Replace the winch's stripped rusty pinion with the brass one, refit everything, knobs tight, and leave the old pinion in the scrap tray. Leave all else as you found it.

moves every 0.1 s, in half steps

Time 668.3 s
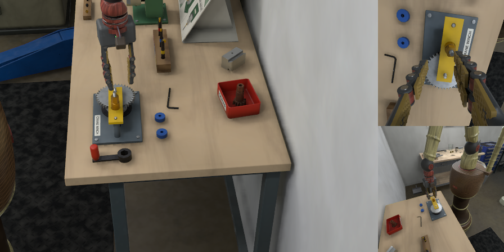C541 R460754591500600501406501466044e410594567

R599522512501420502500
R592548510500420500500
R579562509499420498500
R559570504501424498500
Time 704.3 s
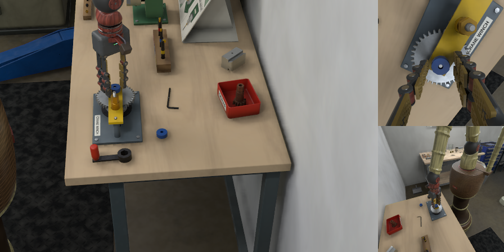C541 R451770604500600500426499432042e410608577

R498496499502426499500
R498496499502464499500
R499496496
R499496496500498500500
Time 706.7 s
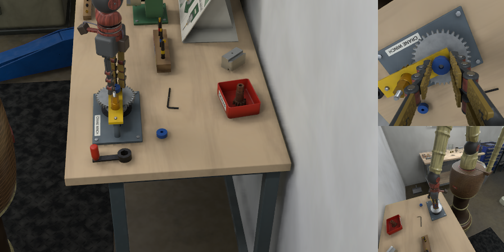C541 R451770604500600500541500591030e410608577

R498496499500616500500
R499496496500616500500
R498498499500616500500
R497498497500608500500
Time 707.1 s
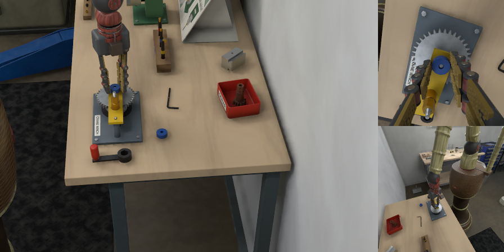C541 R451770604500600500594500534030e410608577

R497498497500572500500
hold
R499498496500508500500
hold
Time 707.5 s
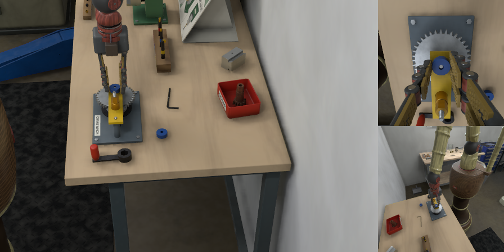C541 R451770604500600500599500514029e410608576

R499496496500502500515
hold
hold
hold
hold
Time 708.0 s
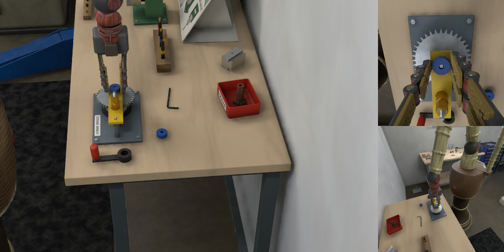C541 R451770604500600500599500513035e410608576

hold
R499498498
hold
R499494498500500500508
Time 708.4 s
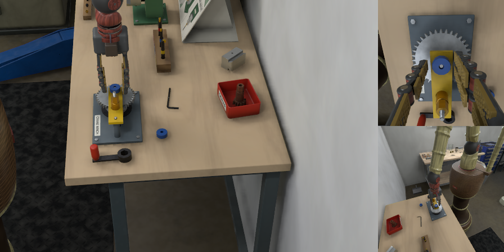C541 R451770604500600500599500513045e410608577

R499470496500494500500
R500446492500484500500
R507428473500464500500
R513426451500444500500
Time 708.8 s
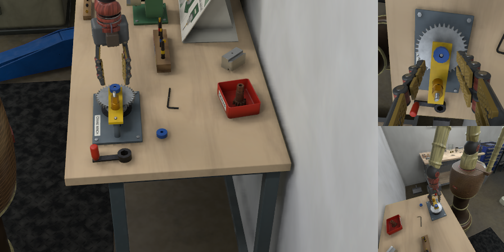C541 R452759601500600500595500530052e406602573

R523440427501434502500
R527464409501432502500
R526486401501430502500
R524498400500430500500
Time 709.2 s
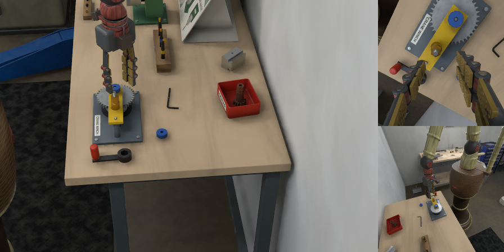C541 R458753583500600501570500572052e404596561

R516512400498430501500
R512524401498430499500
R507538407499430498500
R503550414500430500500
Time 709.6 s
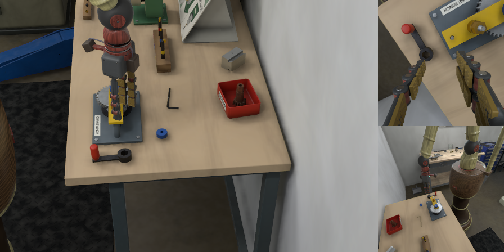C541 R461759564500600501527499596052e409598552

R501560431498434501500
R501566450498442499500
R497560474499458498500
R495546491499474498500
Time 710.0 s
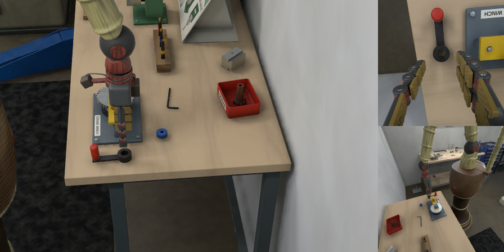C541 R461772555499600501491499600052e418606547

R496524499
hold
hold
hold
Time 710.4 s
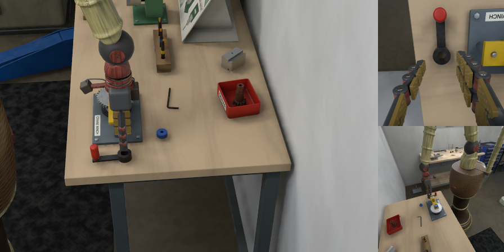C541 R461774555500600500489500599052e420609547

hold
R500498500
R501498502
hold
R499498502
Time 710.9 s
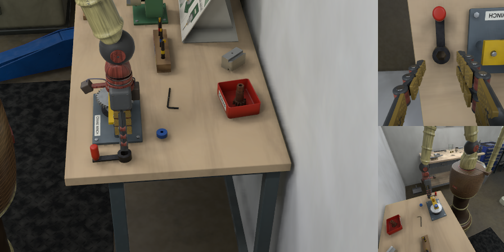C541 R461774555500600500489500599052e420609548

hold
hold
hold
R497520497
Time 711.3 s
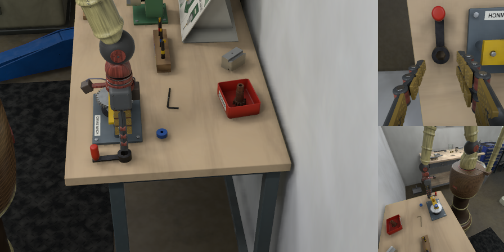C541 R461774555500600500489500599052e420609548

R495544497
R495558497
R499550498500498500500
R498538499
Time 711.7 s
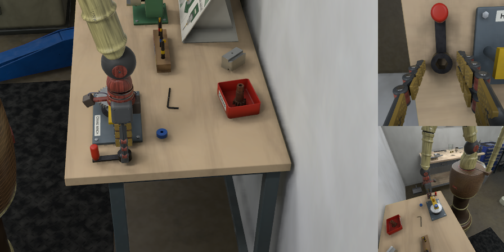C541 R461786555499600500488500599052e426617549

R498526499
R496512499
hold
hold
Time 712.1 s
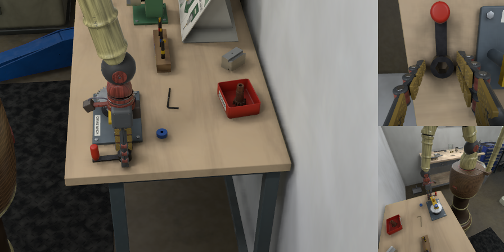C541 R461788555500600500488500599052e428620549

R498498501500500500474
hold
hold
hold
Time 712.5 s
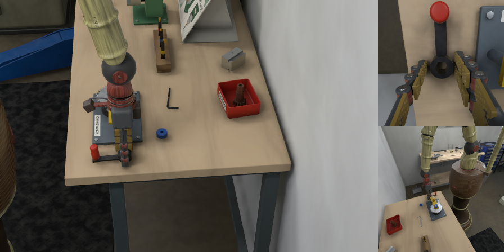C541 R461789555499600500488500599043e428620549

hold
hold
hold
hold
